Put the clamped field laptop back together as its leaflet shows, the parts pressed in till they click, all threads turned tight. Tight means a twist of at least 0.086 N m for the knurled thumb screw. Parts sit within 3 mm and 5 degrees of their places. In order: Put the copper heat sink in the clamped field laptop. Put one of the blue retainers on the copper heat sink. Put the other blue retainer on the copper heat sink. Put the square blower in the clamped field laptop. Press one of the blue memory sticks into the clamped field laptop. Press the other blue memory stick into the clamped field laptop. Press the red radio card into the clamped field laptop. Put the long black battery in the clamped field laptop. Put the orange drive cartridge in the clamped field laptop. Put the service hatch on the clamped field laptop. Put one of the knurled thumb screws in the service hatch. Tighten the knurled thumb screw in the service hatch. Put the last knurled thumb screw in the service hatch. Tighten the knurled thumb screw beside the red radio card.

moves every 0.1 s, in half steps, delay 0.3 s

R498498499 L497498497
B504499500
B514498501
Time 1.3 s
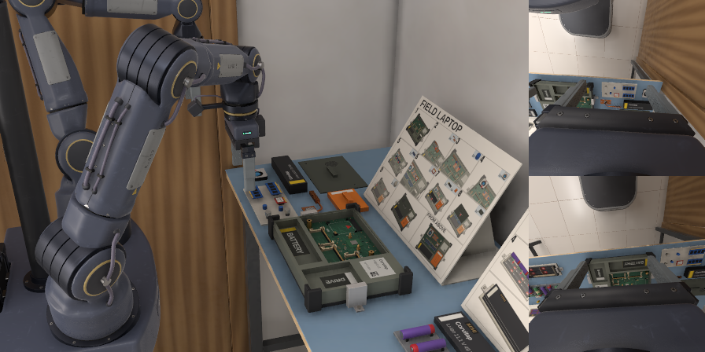C526 R485649547500600500478500598110e459568477 L456634611500600500478500597110e380565593

B528496501
B540495502
B550493503
B558492503
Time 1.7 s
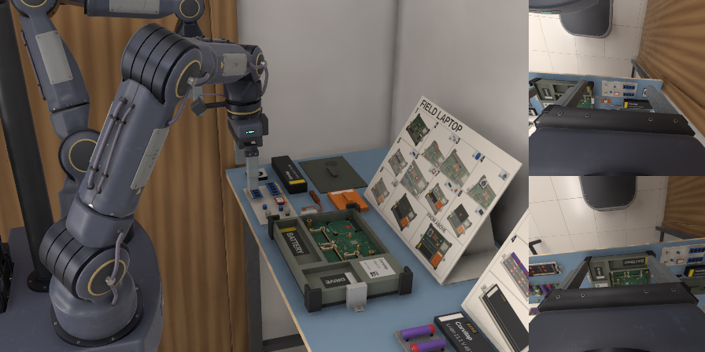C526 R490648548500600500478500597110e465568478 L460634612500600500477500597110e386565594

B561492503
B562492503
B558492502
B551493502
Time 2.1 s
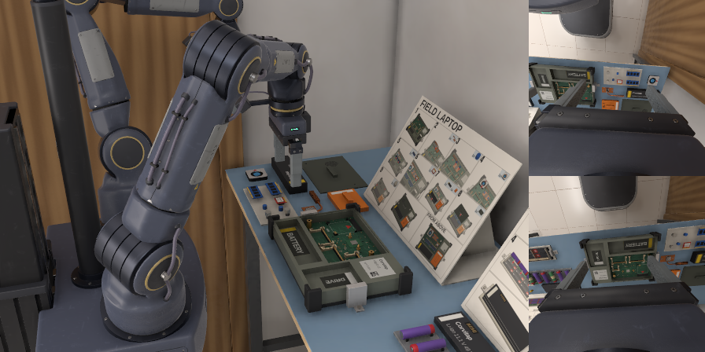C526 R514649551500600500477500597110e489568480 L484634614500600500477500597110e409565596

B541494502
R494498498 B527496502
B514498501
hold
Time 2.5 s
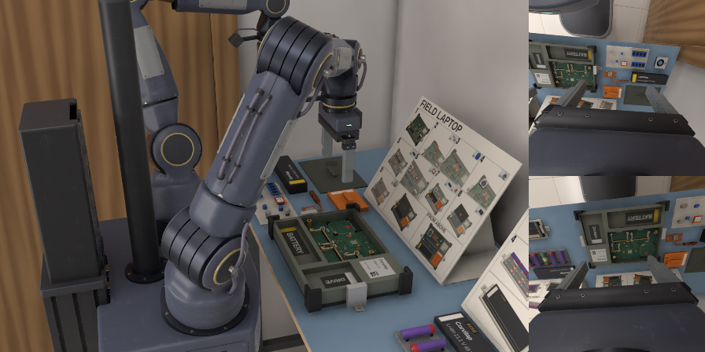C526 R537649554499600500476500597110e511568483 L506634617499600500476500597110e430565598

hold
hold
hold
hold
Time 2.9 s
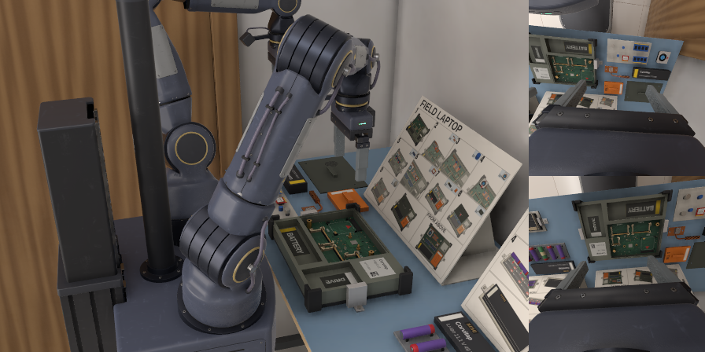C526 R539648554500600500476500597110e515568483 L508634617500600500476500597110e433565598

hold
hold
R505500473500500500460 L505524497500500500460
R514502444500500500460 L514552496500500500460
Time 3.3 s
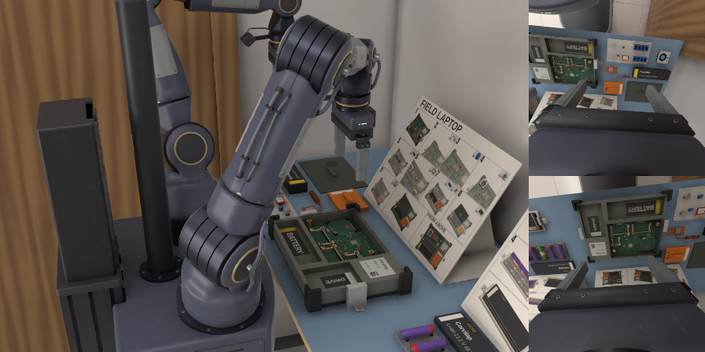C526 R540649554500600500476500597110e515568484 L509634617500600500476500597110e434565598

R521502418500500500460 L519574493500500500460
R522502403 L522586493
R526504390500500500460 L524600494501500498460
R527504386 L525606492501498498460
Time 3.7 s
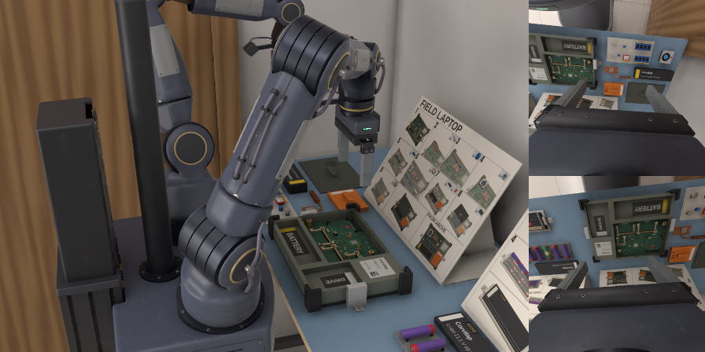C526 R542649545500600500476500597100e513566476 L512644617499600499476500597100e438564600

R528504384 L526608494501498498465
R528502384 L526608494
R528502384 L525608495
R528504384 L524604494
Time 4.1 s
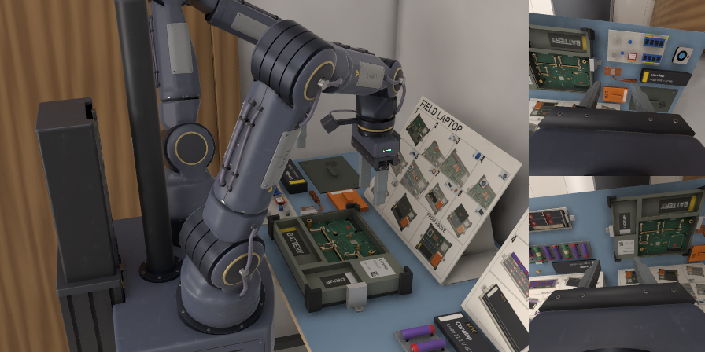C526 R548650520500600500476500597060e504565461 L517667616499600500475500597042e453565605

R528504384 L520590496
R528504384 L515576497
R528504384 L510562498
R527504389 L501548498
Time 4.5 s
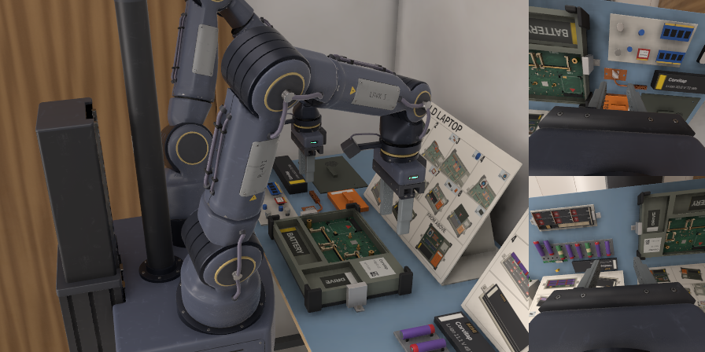C526 R554651496499600500476500597060e495564453 L523689615499600500475500597036e473570611

R525502400 L498526499
R519502416
R513502435
R510502451
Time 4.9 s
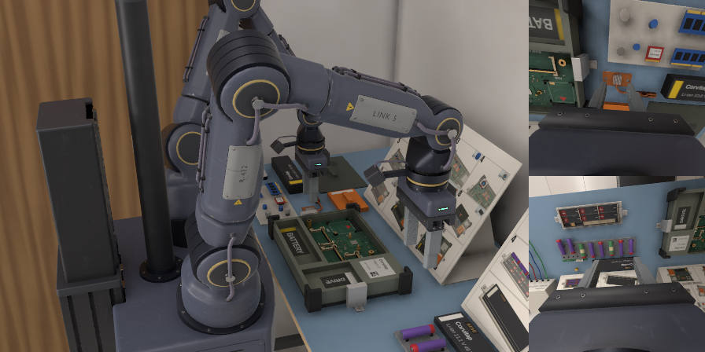C526 R560652472499600500476499597060e491564450 L524699614500600500475500597036e482574614

R506500474
hold
hold
hold
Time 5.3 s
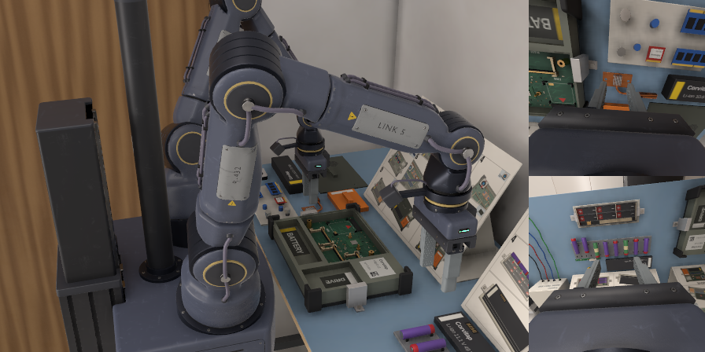C526 R563653462499600500476500597060e491565450 L524699614500600500475500597036e482574614

hold
R497498500501500498500
R494498500 L497498500
hold
hold
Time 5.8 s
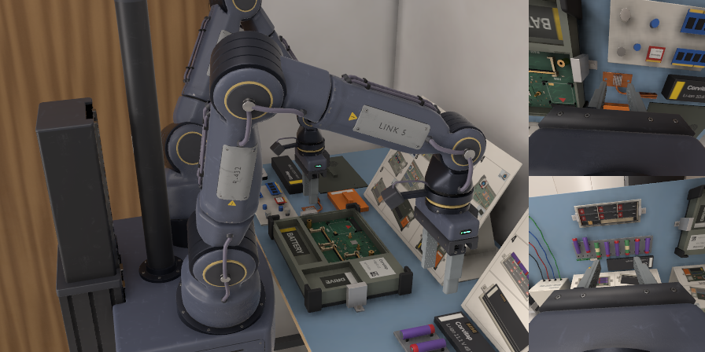C526 R563653462500600500476500597060e491564449 L524699614500600500475500597036e482574613

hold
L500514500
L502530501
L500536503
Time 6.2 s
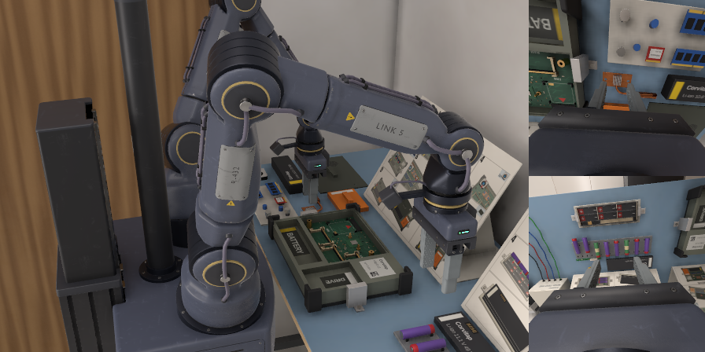C526 R562653462500600500476500597060e491564449 L524699614500600500475500597036e482574613

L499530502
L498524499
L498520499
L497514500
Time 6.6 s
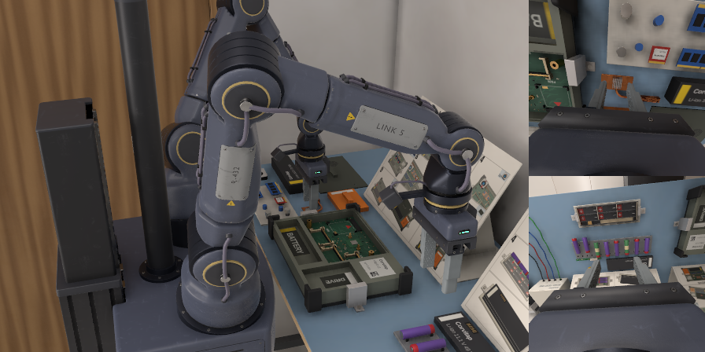C526 R562653462500600500476500597060e491564449 L524705615500600500475500597036e488578615

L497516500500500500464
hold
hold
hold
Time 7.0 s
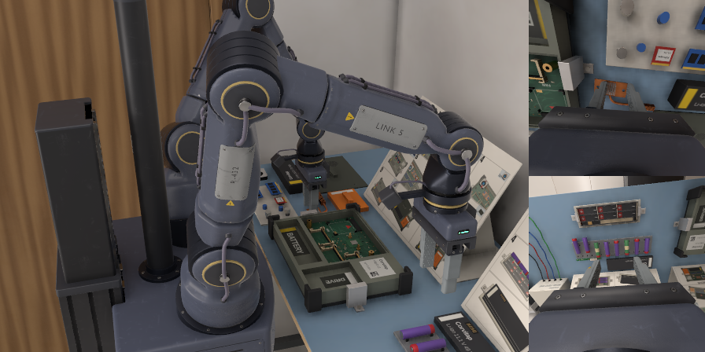C526 R562653462500600500476500597060e491564449 L524707615501600500475500597036e489578615

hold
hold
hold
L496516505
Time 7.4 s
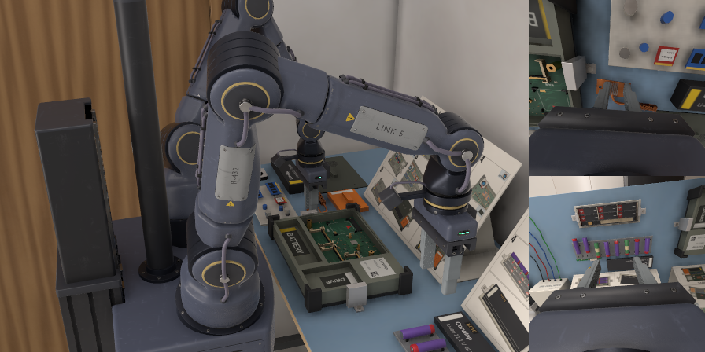C526 R562653461500600501476499597060e491564449 L525707613501600499475501597010e489579615

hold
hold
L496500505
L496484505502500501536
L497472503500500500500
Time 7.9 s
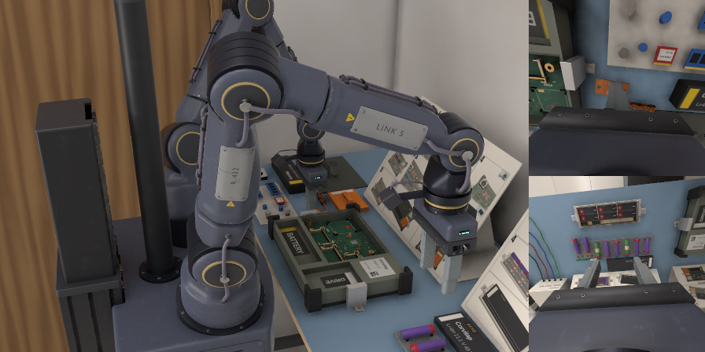C526 R562653462500600501476499597060e491564449 L524707614501600500475500597000e489579615

L497466500
L498470499
L498474499
L498484499
